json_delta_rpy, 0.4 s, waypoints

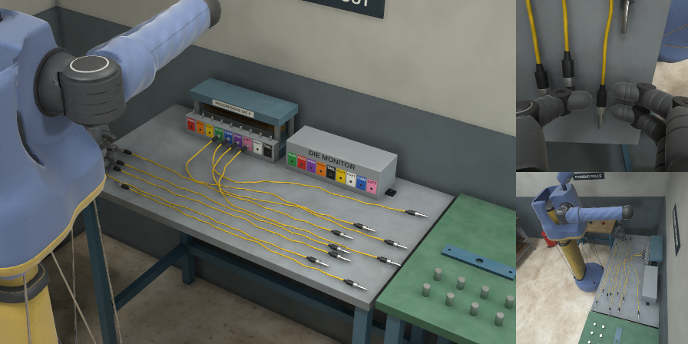R 552 146 13, 0 0 -100, -99 17 0, 23, tips 0 -24 159, 15 22 160, -15 22 160. Base. Camera -1208 -1220 1414, 76 35 -55, 41 -91 0

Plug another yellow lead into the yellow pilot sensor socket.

{"arm": {"position": {"x": 0.2, "y": 0.0, "z": -11.3}, "rotation": {"roll": 0.1, "pitch": 0.0, "yaw": -0.1}, "grip": 0.08, "thumb": {"thumb_x": 0.0, "thumb_y": 4.6, "thumb_z": -0.3}, "index": {"index_x": 0.0, "index_y": -7.7, "index_z": 0.0}, "middle": {"middle_x": 0.0, "middle_y": -7.7, "middle_z": 0.0}}, "base": {"forward": 0.0, "left": -0.1, "turn_left": 0.0}}
